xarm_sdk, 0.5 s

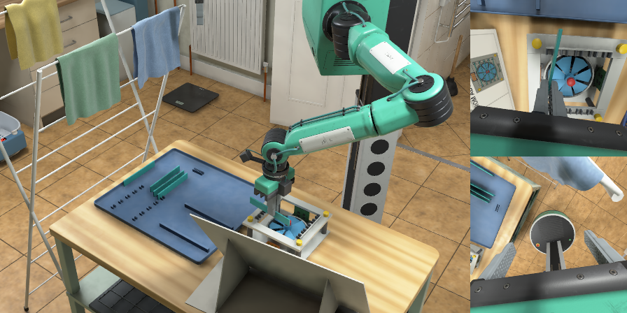R 499 -39 1297, 0 0 -100, 0 -100 0, 110. L 319 573 983, 0 0 -100, -73 -68 0, 3. Base. Camera 503 1781 2018, -5 -82 -58, -100 6 1
right.set_servo_cartesian([499.1, -38.7, 1297.3, 179.9, 0.1, 0.0])
right.set_gripper_position(850)
left.set_servo_cartesian([319.1, 573.5, 982.9, -179.9, -0.1, -46.9])
left.set_gripper_position(22)
base.move(0.0, 0.0, 0.0)

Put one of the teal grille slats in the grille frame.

right.set_servo_cartesian([500.0, -38.6, 1296.8, 179.9, 0.1, 0.0])
left.set_servo_cartesian([293.3, 594.5, 970.0, -179.8, 0.3, -40.0])
left.set_gripper_position(0)
